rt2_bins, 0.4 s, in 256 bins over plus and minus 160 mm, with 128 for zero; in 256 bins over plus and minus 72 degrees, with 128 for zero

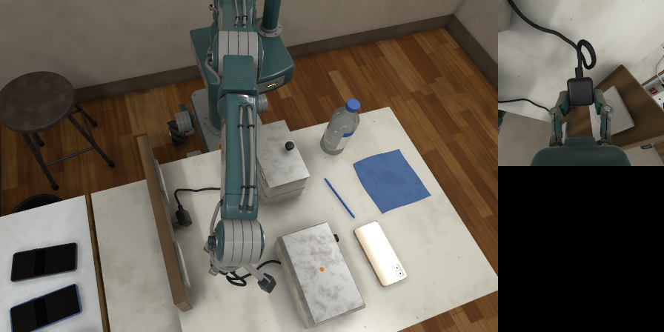R 661 -236 104, -11 -13 -99, 64 -77 3, 35. Base. Camera 820 -277 838, -43 21 -88, 32 94 7

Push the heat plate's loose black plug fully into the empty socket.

0 117 116 136 98 161 163 254 128 128 128
